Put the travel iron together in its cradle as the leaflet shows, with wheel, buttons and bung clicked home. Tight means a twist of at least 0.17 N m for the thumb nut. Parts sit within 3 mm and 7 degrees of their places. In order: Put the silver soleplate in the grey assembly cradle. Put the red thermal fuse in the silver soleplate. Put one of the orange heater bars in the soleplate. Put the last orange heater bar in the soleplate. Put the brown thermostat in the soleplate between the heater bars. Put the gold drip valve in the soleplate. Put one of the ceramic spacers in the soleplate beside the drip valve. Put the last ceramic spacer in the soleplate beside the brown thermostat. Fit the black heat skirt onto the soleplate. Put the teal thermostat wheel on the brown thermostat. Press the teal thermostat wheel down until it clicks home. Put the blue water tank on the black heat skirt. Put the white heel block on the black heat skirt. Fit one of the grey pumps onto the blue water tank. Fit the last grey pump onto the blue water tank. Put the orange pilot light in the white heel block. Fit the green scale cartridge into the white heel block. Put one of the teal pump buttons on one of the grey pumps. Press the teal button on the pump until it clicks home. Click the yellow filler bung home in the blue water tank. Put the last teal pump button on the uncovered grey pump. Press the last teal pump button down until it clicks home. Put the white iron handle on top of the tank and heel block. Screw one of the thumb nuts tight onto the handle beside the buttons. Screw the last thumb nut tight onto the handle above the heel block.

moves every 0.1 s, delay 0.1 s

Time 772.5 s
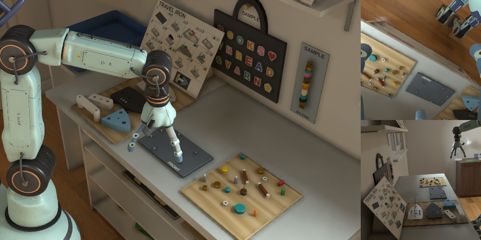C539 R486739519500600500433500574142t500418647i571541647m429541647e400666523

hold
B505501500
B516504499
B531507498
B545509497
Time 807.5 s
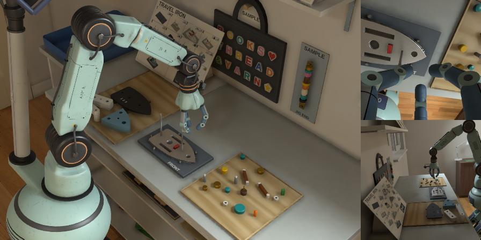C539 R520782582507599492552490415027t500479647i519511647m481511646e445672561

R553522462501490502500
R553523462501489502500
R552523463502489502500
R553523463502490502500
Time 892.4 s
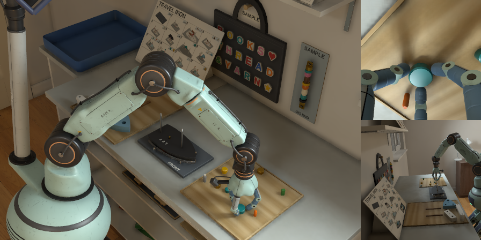C539 R551812525501600500548500588035t500475646i521512647m477513646e484695541

Rt500501500i499500499m504498500
Rt500502499i496498498m502499499
Rt500505497i492495496m506497497
Rt500506498i491495497m507496497
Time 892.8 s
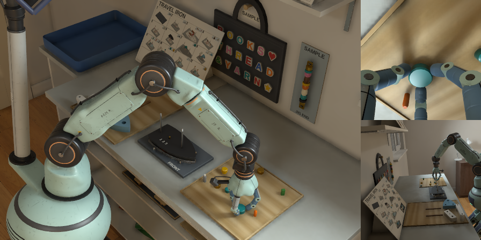C539 R551812525501600500548500588032t500476646i520512646m478512646e484695541

hold
hold
R498494503500501500500
R494486508
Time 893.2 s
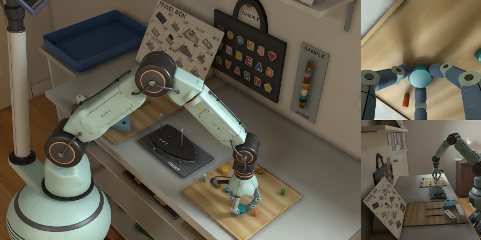C539 R550811525500600500549500587031t500476646i520511647m478512646e484695541

R486479518500502500500
R478476529500504500500
R471474540500505500500
R467476546500506500500
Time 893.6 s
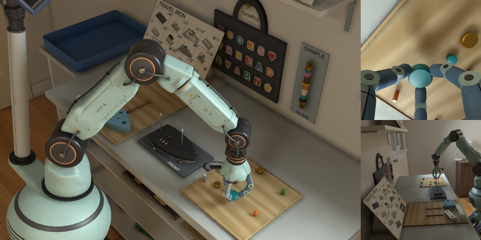C539 R542801537501600500553499585031t500476646i520511647m478512646e473685548

R466477547500506501500t500507498i491494496m509495497
R465477547501506501500t500508497i490494495m510495496
R465477548501506501500i489493495
R465478548501506501500
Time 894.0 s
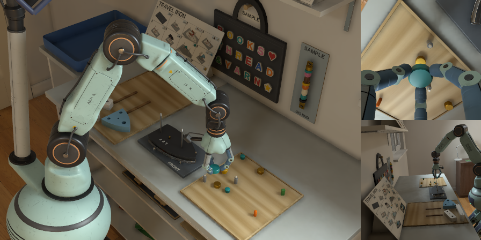C539 R525790560501600500562499579031t500477646i519511646m479512646e457676555

R465478548501506501500
R465477548500506501500m510494496
R465477549500506501500
R465477549501506501500
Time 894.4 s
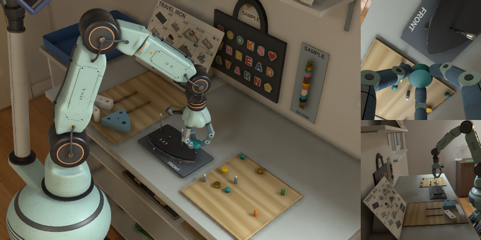C539 R512781579501600499568500574031t500477646i519511646m479512646e442671558

R465477549501506501500
R466479548501506501500
R470489542501505500500
R476503534501504500500
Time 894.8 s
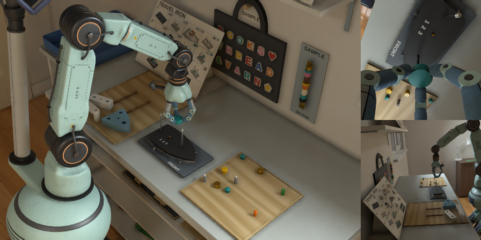C539 R497773599501600500574499568031t500476646i519511646m479512646e433668557

R484525522501503501500
R492543512
R498549504
R499546501
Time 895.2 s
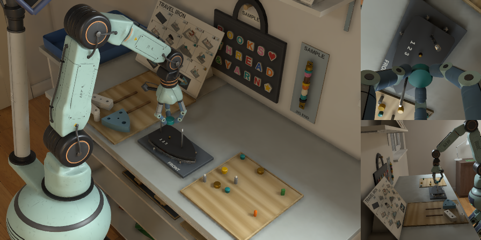C539 R493789605500600500575500566031t500477646i519511646m479512646e440671563

R499533500
R499520499
R500508499t500507497i491495496m508495496
Rt500505498i493496497m506496497
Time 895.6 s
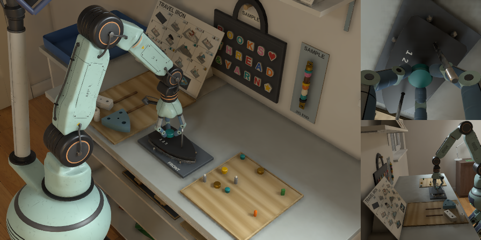C539 R493799605500600501575499566031t500476646i519511646m479512646e445674567

R500500500
hold
hold
R500502500
R500504500
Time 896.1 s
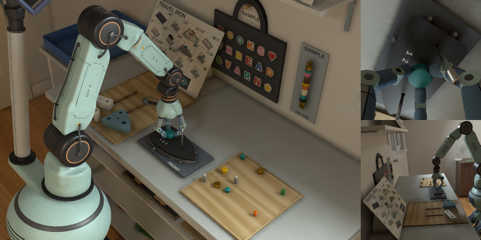C539 R493799605500600501575499566031t500476646i519511646m478512646e445674568

R500504500
R500504500
R500504500
R500503500
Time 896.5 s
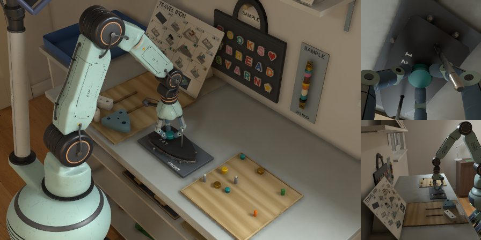C539 R493801605500600501575499566031t500476646i519511646m478512646e446674568

R500503500
R500503500
hold
hold
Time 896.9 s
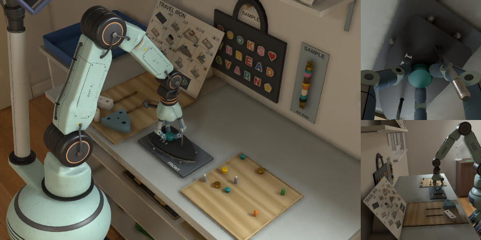C539 R493802605500600501575499566031t500476646i519511646m478512646e447675569

hold
Rt500503499i497498499m504499499
Rt500500499i499500500m501500500
Rt500498500i502501500m498501500
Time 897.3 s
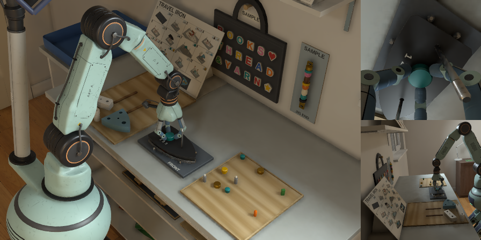C539 R493802605500600501575499566033t500475646i520512647m478512646e447675569

Rt500497500i502501500m497501500
hold
Ri502501500
R500498500i502501500m501500500
R500495500i502501500m501500500
R500492500
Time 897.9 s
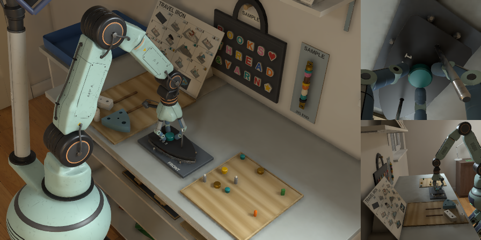C539 R493802605500600501575499566038t500473646i523513647m476513646e446674568

R500491500
R500494500m500501501
R500497500
hold
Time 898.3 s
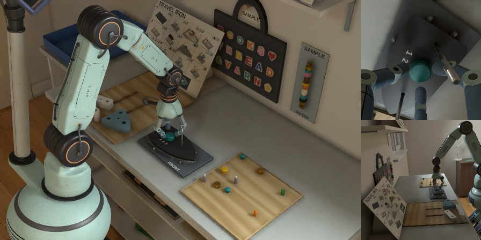C539 R493798605501600501575499566039t500473646i524514647m476514647e445674567

Rt500499500
hold
Rt500504501i495497500m505497500
hold
Rt500505500i495497500m505497500
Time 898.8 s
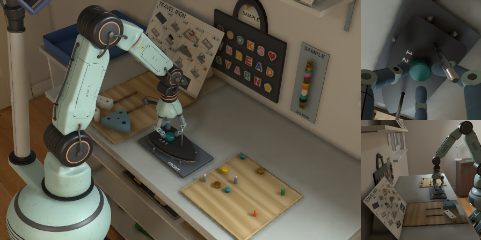C539 R493798605500600501575499566033t500475647i521512647m479512647e445674567

Rt500506500i495497500m505497500
Rt500506500i495497500m505497500
Rt500506500i495497500m505497500
Rt500506500i495497500m505497500
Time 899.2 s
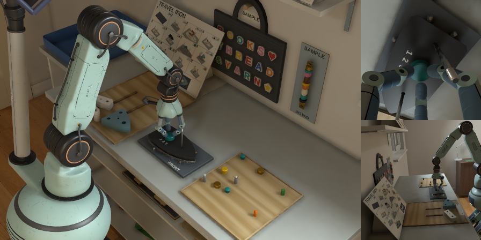C539 R493798605500600501575499566020t500482647i515509647m485509647e445674567

Rt500506500i495497500m505497500
Rt500506499i495497499m505496499
Rt500506499i494497499m506496499
Rt500505500i495497500m505497500
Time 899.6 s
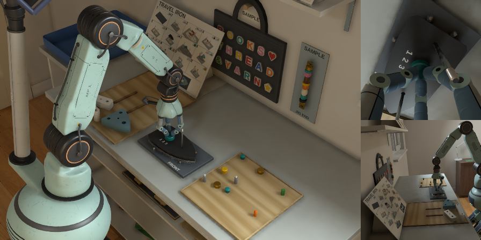C539 R493798605500600501575499566005t500489646i509505647m491505647e445674567

Rt500504500i496498500m505498500
Rt500505500i496497500m504498500
Rt500504498i495497497m506497497
R500501500499501500500t500505498i494496497m506496497
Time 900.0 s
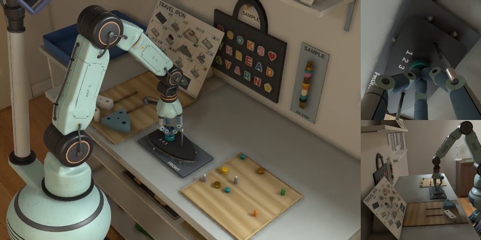C539 R493798605500600500576499566000t500493647i507504647m494504648e445674567

R500503499i493496496m507496496
R501506499t500505498
R500508500
R500511500t500514493i483490489m517490489
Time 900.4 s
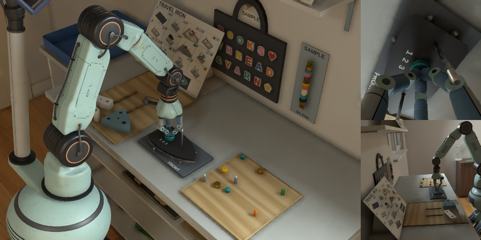C539 R493799605501600500576499565000t500493647i507503647m494504647e445674568

R500514500t500523485i472484477m528484477
R500515500t500527481i468482470m532481470
Ri468482471m532482471
Ri469482472m531482472
Rt500525483
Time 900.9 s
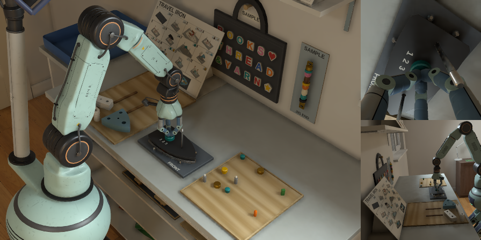C539 R493800605501600500576499565000t500494646i505503646m495503646e446674568

hold
R501512501t500522485i472484476m528483476
R501509501t500511492i484491488m515491488
R500504500t500497499i501501498m499500498
R500499500t500492501i507505501m493504501
R500493500i506504501
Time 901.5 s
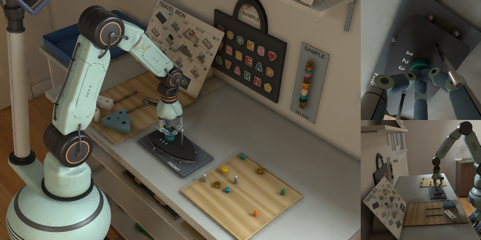C539 R493800605500600500576500565000t500492645i507503645m493504645e445674568

R500488500
R500489500
hold
hold
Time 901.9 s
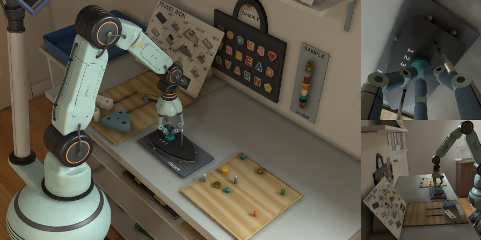C539 R493796605501600500576500565011t500486647i512507646m488506647e443673566

R500500500
hold
R500495500t500489500i510506500m490506500
R500487500t500477500i521512500m479512500
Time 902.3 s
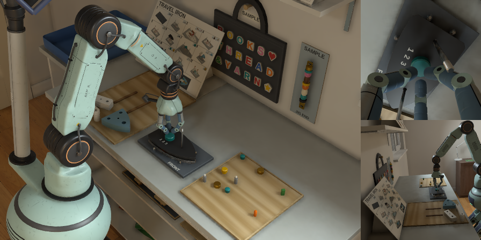C539 R493795605500600500576500565016t500484647i513508646m487508647e443673566

R499473501t500467500i529517500m471517500
R498458502t500466500i531518500m469518500
R492457506
R481469513500499500500t500489499
